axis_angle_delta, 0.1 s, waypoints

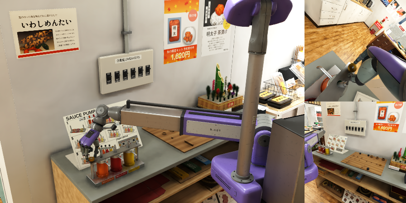R 437 692 144, 0 0 -100, -47 88 0, 15, tips 15 23 122, 16 71 123, 6 35 86, -8 31 78, -18 32 70. Base. Camera -859 898 925, 86 -35 -36, -38 -92 0

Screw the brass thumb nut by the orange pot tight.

position: -0.2 0.0 0.0; rotation: -0.40 0.40 -0.83 0.6; gripper: 0.8; thumb: 0.0 0.7 0.0; index: 0.0 -0.4 0.0; middle: 0.0 0.0 0.1; ring: 0.0 0.0 -0.1; little: 0.0 0.0 0.1
base: 0.0 0.0 0.0
